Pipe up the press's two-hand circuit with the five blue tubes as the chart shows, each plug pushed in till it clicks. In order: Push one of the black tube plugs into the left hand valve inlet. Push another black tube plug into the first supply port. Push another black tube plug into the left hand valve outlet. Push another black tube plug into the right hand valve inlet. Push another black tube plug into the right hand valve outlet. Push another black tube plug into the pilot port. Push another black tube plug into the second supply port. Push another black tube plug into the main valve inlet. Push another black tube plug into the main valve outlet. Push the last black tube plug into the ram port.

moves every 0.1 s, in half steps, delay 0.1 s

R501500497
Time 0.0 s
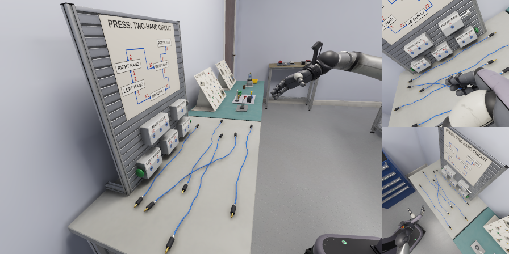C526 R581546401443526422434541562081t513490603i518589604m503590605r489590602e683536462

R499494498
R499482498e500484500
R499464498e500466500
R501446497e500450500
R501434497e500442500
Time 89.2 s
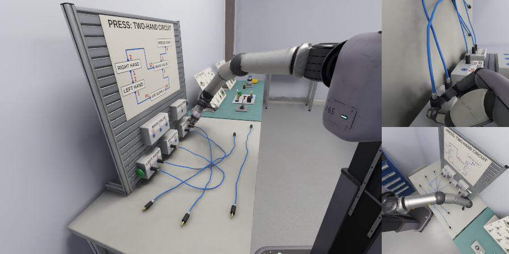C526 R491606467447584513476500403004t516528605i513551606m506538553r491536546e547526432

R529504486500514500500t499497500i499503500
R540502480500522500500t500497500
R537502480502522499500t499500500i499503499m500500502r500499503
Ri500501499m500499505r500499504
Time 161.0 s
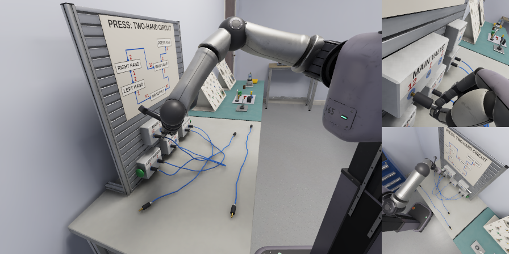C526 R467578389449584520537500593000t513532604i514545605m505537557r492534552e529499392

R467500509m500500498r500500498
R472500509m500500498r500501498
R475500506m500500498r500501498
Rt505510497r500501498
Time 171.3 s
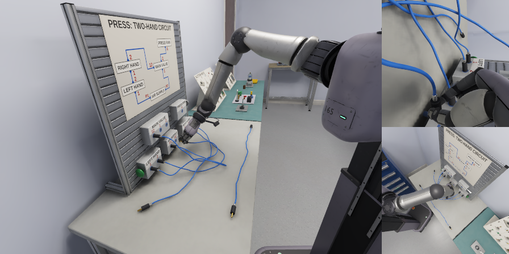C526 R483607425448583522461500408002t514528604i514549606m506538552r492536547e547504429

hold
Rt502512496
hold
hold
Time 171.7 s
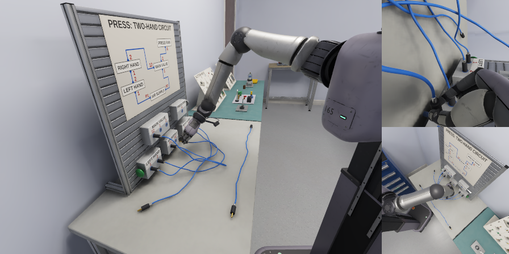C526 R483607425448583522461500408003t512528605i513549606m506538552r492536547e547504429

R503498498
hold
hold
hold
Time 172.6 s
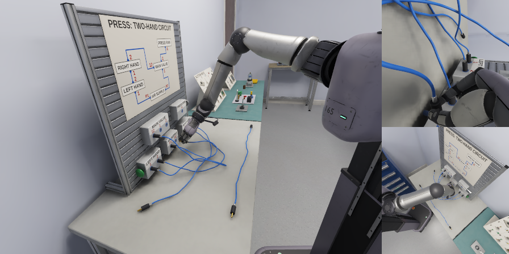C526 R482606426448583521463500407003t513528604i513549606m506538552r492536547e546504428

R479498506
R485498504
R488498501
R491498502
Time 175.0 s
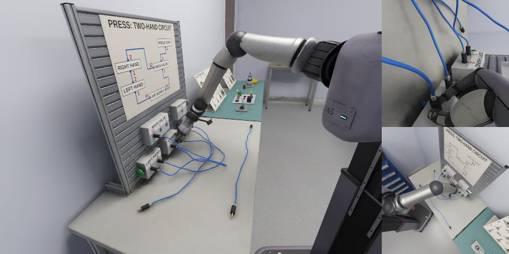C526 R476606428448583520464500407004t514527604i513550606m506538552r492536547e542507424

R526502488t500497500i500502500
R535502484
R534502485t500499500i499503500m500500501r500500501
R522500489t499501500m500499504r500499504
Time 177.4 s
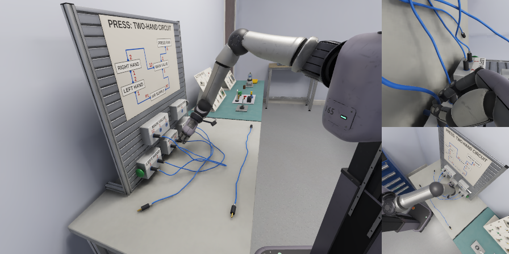C526 R481607426449583520464500407000t514535603i518543604m506537557r492534551e544505426

R471496511r500500498
R474496509m500500498r500501498
Rm500501498
Rr500501499
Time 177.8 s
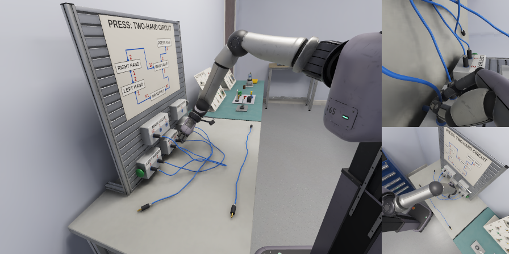C526 R479607427449583520464500407000t518537602i518544604m506537554r492534548e542506424

Rr500501499
hold
Rr500501499
R496496498t496507497i498490495
R510496493t496498500i498497498m500499504r500499503e515494516
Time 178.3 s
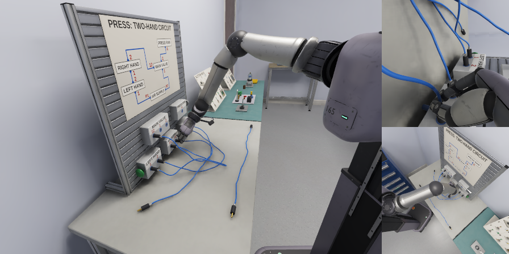C526 R478607428449584520464500407000t518537602i518544604m506538553r492536547e542507424

R520484487498504501500t495488502i497508501m500499507r500500506e524478519
R524462482494510499500t497486502i498514501m500500506r500498508e530458517
R529436469487520500500t498487501i497515501m500500505
R527412455476532501500t499493501i498509501m500500504
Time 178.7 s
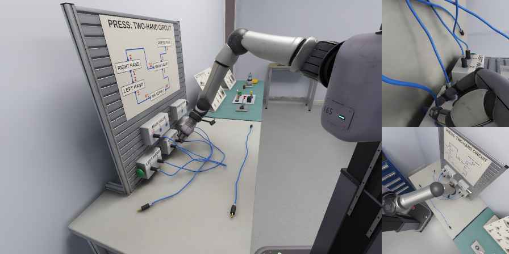C526 R480605426449584520462499408003t513528604i514550605m506537559r492535552e545504426

R523404443466544505500i499503500
R517404435460550507500i500499500
R511412427458552511500
R507418422458554511500
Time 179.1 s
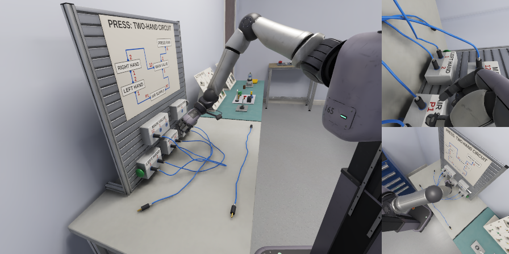C526 R484590418451585518442483420014t512521605i512558605m506537563r492534555e556493431

R502428419463558510500
R498438417466562505500
R494450415468564501500
R489460411470564497500
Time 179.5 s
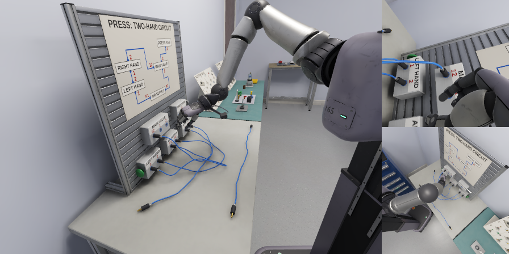C526 R484577404451586514422464449013t512521605i513557605m506537563r492534555e558483426

R485472409470564493500
R481484407469564488500
R476500408465562483500
R472512409462560483500
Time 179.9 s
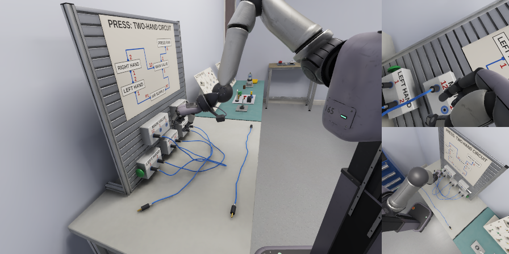C526 R481572389459590515409461488013t512521605i513557605m506537563r492534555e549476407

R469526411458556484500
R467536415454554485500
R466548421450552487500
R465558426450550490500
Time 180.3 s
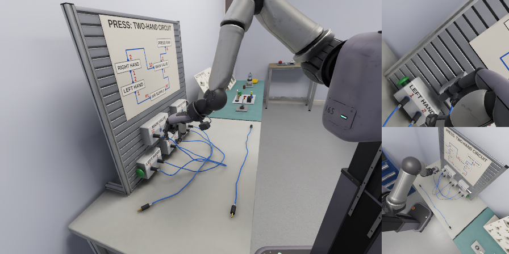C526 R476576374471596504408471528013t512521605i513557605m506537563r492534555e541478392

R463568433449548495500
R463578437450546500500
R463586443450546507500
R462596446455546513500
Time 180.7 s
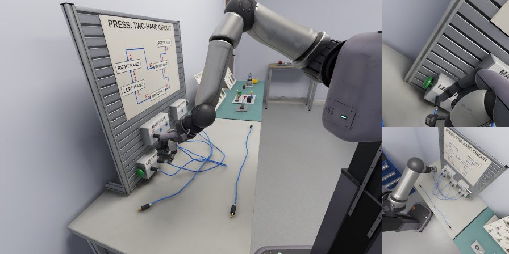C526 R470587362473595483420488559013t512521605i513557605m506537563r492534555e533489388

R464596452462544516500
R467588459472540519500
R475570469480532517500
R482552479490522513500
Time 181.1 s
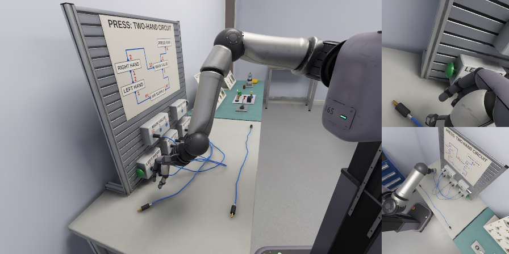C526 R462602353460587470439499579013t512521605i513557605m506537563r492534555e525508384

R488534487495512506500
R495516494498506504500
R499506496
hold
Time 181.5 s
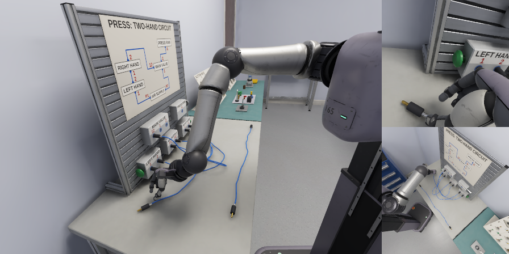C526 R459610351452583471447500585013t512521605i513557605m506537563r492534555e524518380

hold
hold
R491512494500502500500
R480528487
R472538483
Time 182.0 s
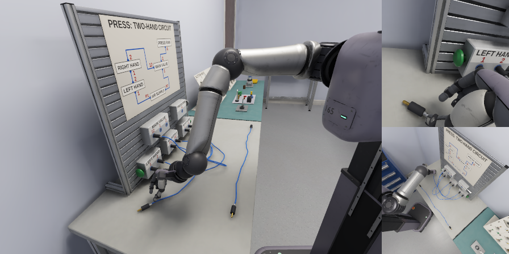C526 R459610350452583471448500585013t512521605i513557605m506537563r492534555e524519379

R472540483500502500500
R478532487
R486522488
R492510493
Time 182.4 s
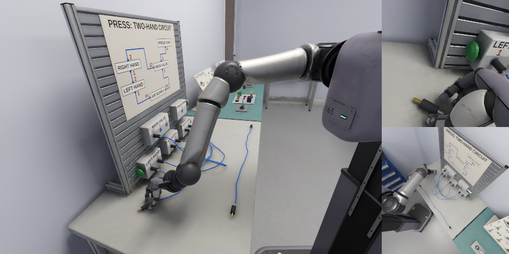C526 R454617348452583471449500586013t512521605i513557605m506537563r492534555e524527375

hold
hold
hold
R500504497t500505499i500496500
R500506497t500506500
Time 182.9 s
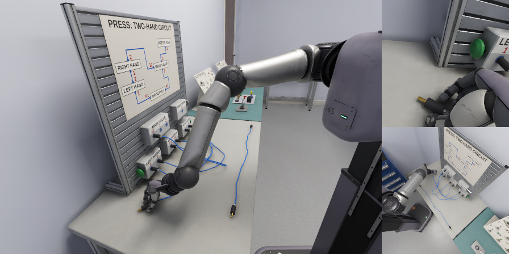C526 R453618347452583471449500586013t513521605i513557605m506537563r492534555e525529374

Ri500495500
R500504500t499505500i500495500
Rt499505500i501495500
Rt499506499i501495500
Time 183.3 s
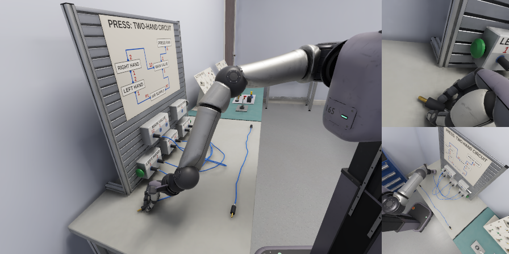C526 R453618347451583471449500586006t514526605i513552605m506537563r492534555e525530374

Rt498502499i500498499
Rt499511496i501490496m500500498r500500499
Rt500520492i503482492m500500497r500500497
Rt502526489i505477489
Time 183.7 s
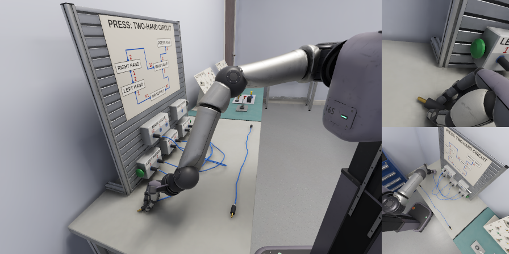C526 R453619347451583471449500586004t514527605i513550605m506537562r492534555e525530374

R501494502500502500500t501525489m500500497
R503478500m500500497r500500498
R504450505500508500500r500500498
R508418511500516500500t501517493i503484493m500500497r500500498
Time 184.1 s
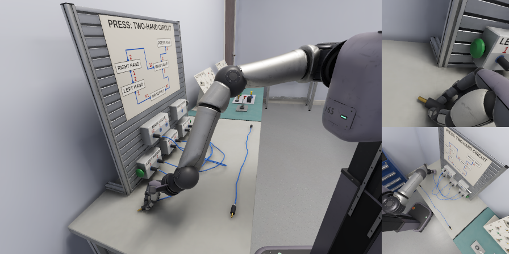C526 R453618347451583472450500586002t514529604i513549605m506537559r492534552e525529374

R514390522502526499500t500510497i502490497r500500498
R521366532502536499500t501512496i502489496m500500497r500500498
R528356544500544497500t501515495i502486495r500501498
R533352555500550497500t502517493i503483493m500500498r500501498
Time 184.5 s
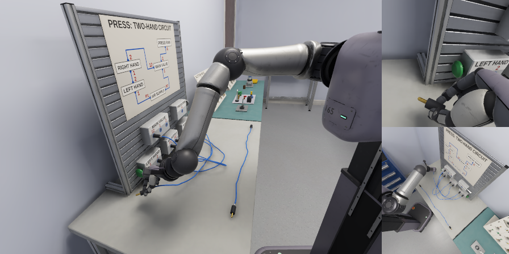C526 R455602350448583478461500592002t513529604i514550605m506537556r492534550e524516377

R540358570502552496500t502520492i504481492m500501498
R545368581502552496500t502522491i504479490r500501499
R553388598501552494500t503524490i505477489
R559412613499554496500i505477489
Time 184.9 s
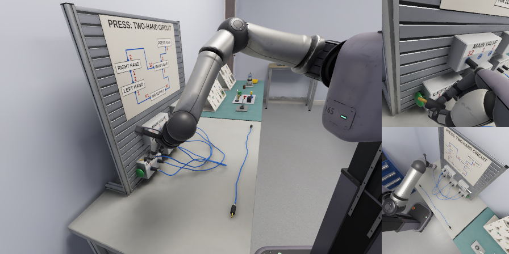C526 R460578362445584494489500599002t513529604i513549605m506538553r492535548e528498385

R560448627499552496500r500501499
R559490636500552497500
R545526628500546497500
R525550608500538497500
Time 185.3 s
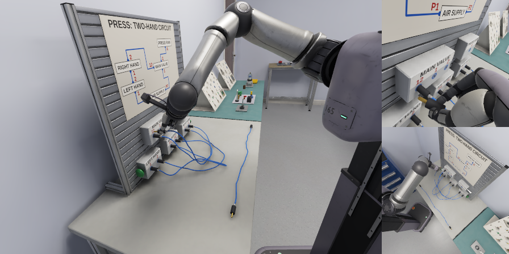C526 R470567383448585510519501598002t514529604i513549605m506538553r492536547e534490397

R504554579500528497500t503520492i504480491
R488544551500518497500t501513495i502487495
R486526528502510499500t501510497i502490497
R490512513
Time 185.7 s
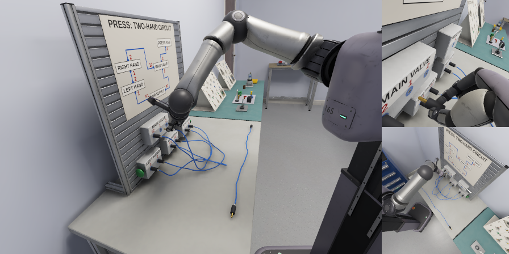C526 R473576399452586519537501593002t514529604i513550605m506538553r492536546e534495402

Ri502489496
hold
hold
hold
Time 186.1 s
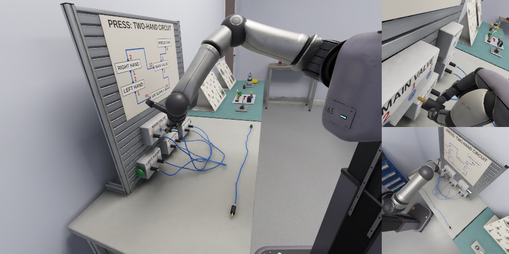C526 R471577401452586520539500592003t514528605i514549605m506538553r492536546e533497402

hold
R497498500
R493498500
R490500500
R488500501
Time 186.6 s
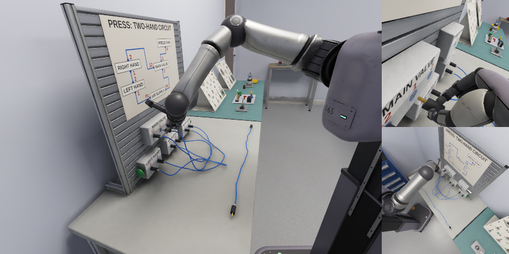C526 R471577401452586520539500592003t514528605i514549605m506538553r492536546e532497402

R491498502
R491498502
Rt502512496i501490497
hold
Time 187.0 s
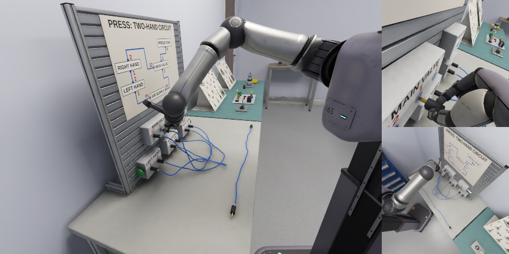C526 R469578401452586520539500592003t514528605i514549605m506538553r492536546e532498401

hold
hold
R497498500i502489496
R496500501
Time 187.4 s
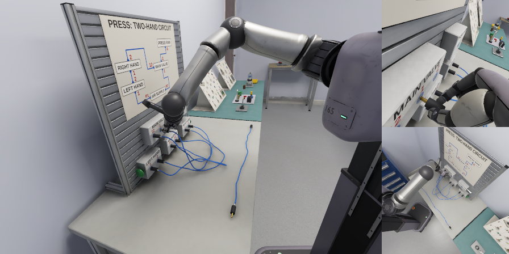C526 R468578401452586520539500592003t514529604i513550605m506538553r492536546e532498401

hold
R497500500t502514495i502487495
Rt502516494i503485494
Rt502518493i503482493
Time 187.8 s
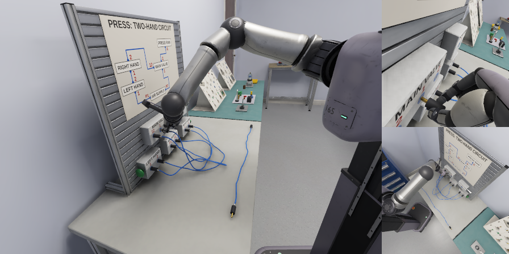C526 R468578402452586520539500592003t514529604i513550605m506538553r492536546e532498401

Rt503521492i504480491
Rt503523490i504478489
R496500501t503521491i504480490
R495500504t503519492i504481492
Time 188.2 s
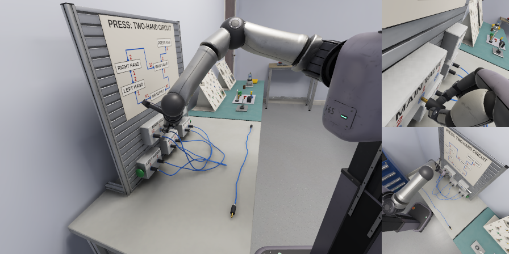C526 R468578401452586520539500592002t514529604i513549605m506538553r492536546e532498401

R494500505t503518493i503483493
Rt503517493i503484493
Rt503516494
Rt502515494i501484493
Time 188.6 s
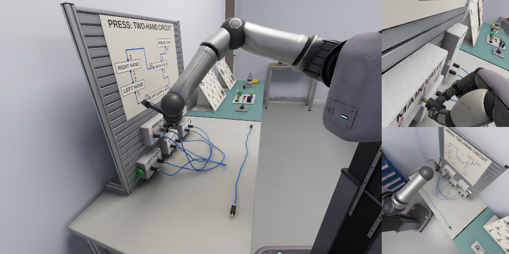C526 R467578402452586520539500592002t514530604i515550605m506538553r492536546e532499401

Ri503485494
hold
Rt503515495
hold
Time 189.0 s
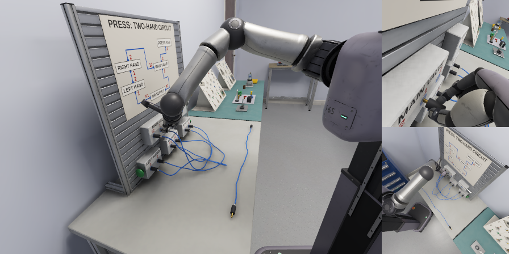C526 R467578402452586520539500592002t514529604i514550605m506538553r492536546e531499401

R496498501
hold
hold
hold
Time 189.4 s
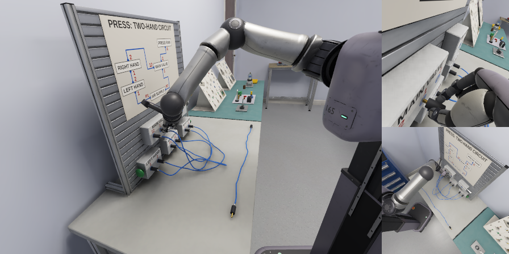C526 R467578402452586520539500592002t514529604i515549605m506538553r492536546e532499401

R497500500t503511496i501489496
R499500498t501504499i500496499
R508500497501500502500t500499500i500501500
R517500492t500498500i500502500
R529502489501498504500t500498500i500502500
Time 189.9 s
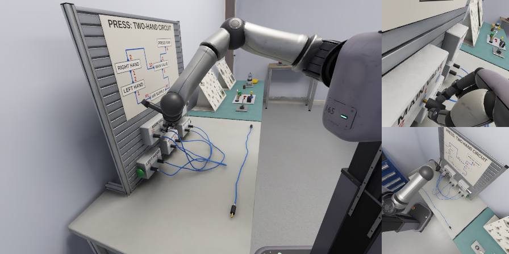C526 R467578402452585520539500592004t514528604i515551605m506538553r492536546e532499401

R534500485502496506500
R526498488502496506500
R515498494t500499500m500499502r500499502
Rt499499500i499500500m500499505r500498505
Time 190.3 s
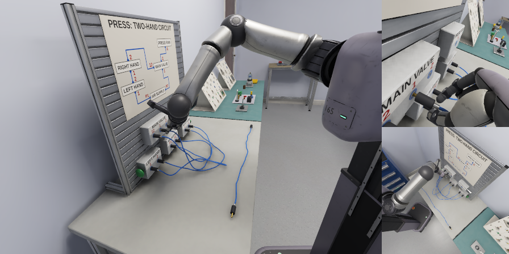C526 R472578400449584520537500593007t514526604i515553605m506538553r492536546e533496402

Ri498501500m500498506r500498505
Rm500499506r500498505
Rm499500505r500499504
Rt499505500i500495500r500500504
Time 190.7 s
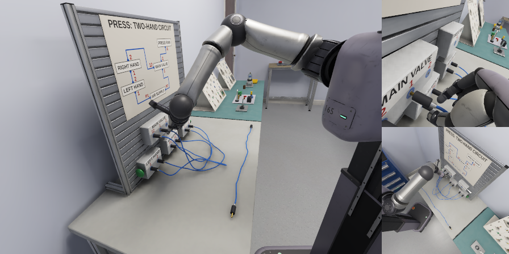C526 R472578400449584520537500593007t513526604i513553605m506536559r492534552e533496402

hold
Rt500505500i501494500m500500501
Rt500502499i500497499
Rt501507498i501492498m500500499r500500499
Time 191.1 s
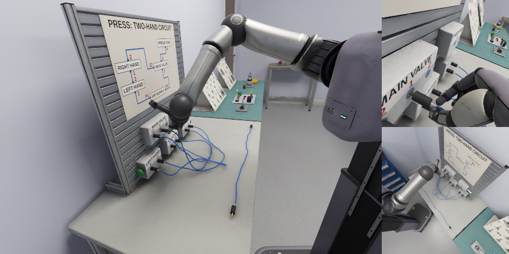C526 R472578400449584520537500593000t512530604i513549606m505537562r492534556e533496402

Rt500502499i500497499m501500500r500500499
R499498498t501507498i501493498m500500499
R493498500t501512496i502488495m500500497r500500497
R485498504t502514495i503486494
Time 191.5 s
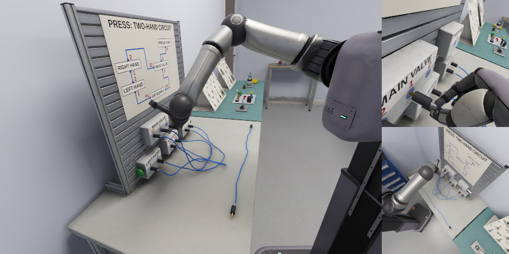C526 R472578400449584520537500593000t513532604i514546605m506537562r492534555e533496402

R478498504
R472500506m500500497r500500498
R466500505r500500498
R464500505t502510496m500500497r500500498
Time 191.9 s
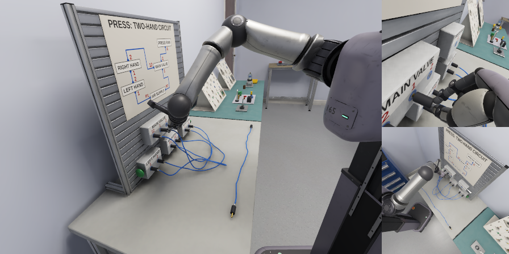C526 R471578401450584520538500593000t512536603i519544605m505537558r492534552e532497402

Rm500500497r500500498
Rr500500498
Rm500500498r500501498
Rm500501498
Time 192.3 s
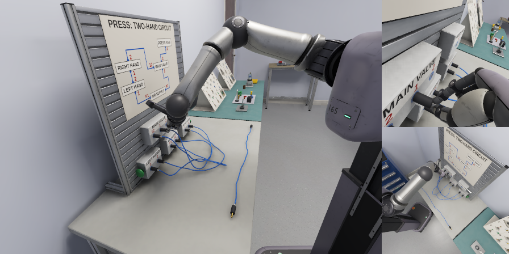C526 R470578401450584521538500592000t512536603i519545605m505537554r492534549e532498401

Rr500501499
R474500502
R486500498t502504498i497492496m500500502r500500501
R501496492t501494501i495502499m500500505r500499505
R510476483t501487502i495510500m500498507
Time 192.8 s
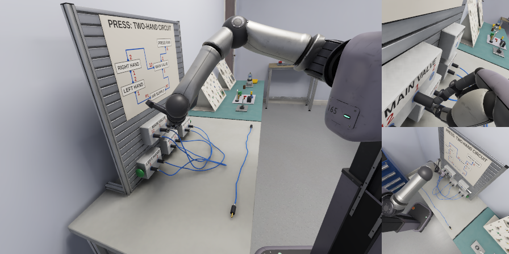C526 R470578401450584521538500593000t511535602i517546605m505537554r492535548e532498401

R524454472500494500500t502486502i497512500m500499507r500499505
R547446443500478500500i498512500m500499504r500500504
R568454417500460500500t500496500i499505500r500500503
R584484405500444500500m500500501e529456506
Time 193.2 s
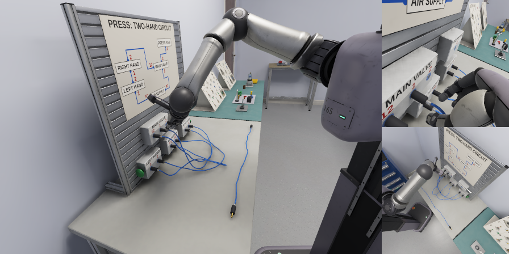C526 R474572395448584517531500595013t512522604i513558605m505536561r492534555e534492402

R590512406500436500500i500499500
R593534414499432498500
R592546419498430494500
R593554424497430490500
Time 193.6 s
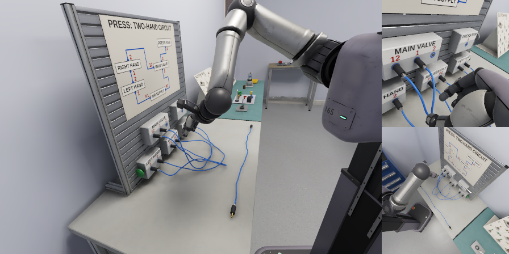C526 R488574379445584497494500600013t512522604i513558605m505536562r492534556e539486402

R592560426496432485500
R592566429498434481500
R589570432502434479500
R587574436504434485500
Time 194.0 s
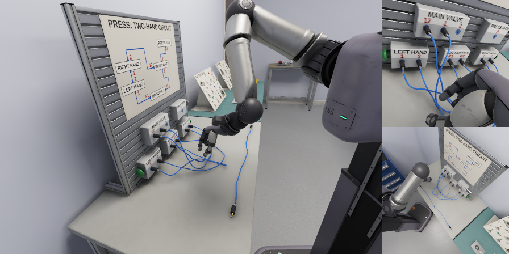C526 R504584366458588476456503590013t512522604i513558605m505536562r492534556e537487400

R583578438501432492500
R577578443496432505500
R569574449489432516500
R557568455484440519500
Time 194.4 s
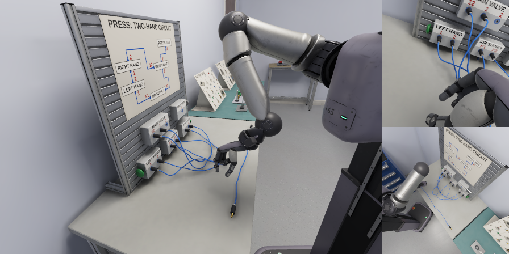C526 R518598355473589463425504566013t512522604i513558605m505536562r492534556e531496393

R546558461483450518500
R532548469488464511500
R521536474493476508500
R511522484
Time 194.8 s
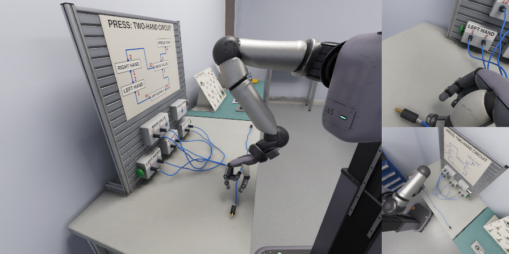C526 R525607349477583449409500542013t512522604i513558605m505536562r492534556e525511388

hold
hold
R500500497
hold
hold
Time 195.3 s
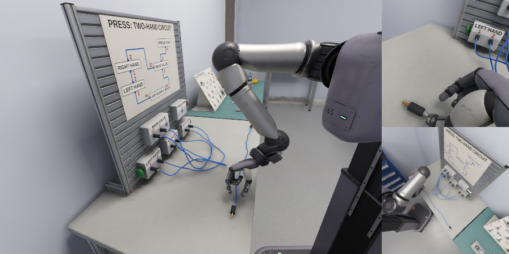C526 R526609347478582448408500539013t512522604i513558605m505536562r492534556e525515387

hold
R494516489
R489532478
R485544469499498498500
R486544468
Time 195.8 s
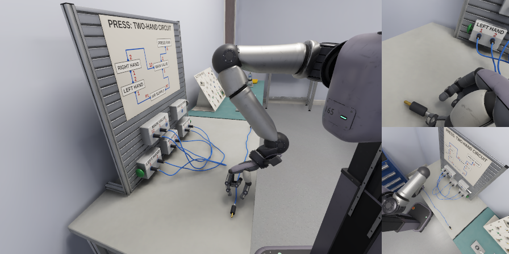C526 R525612346478582448408500539013t512522604i513558605m505536562r492534556e524517386

R488534474
R493524480
hold
hold
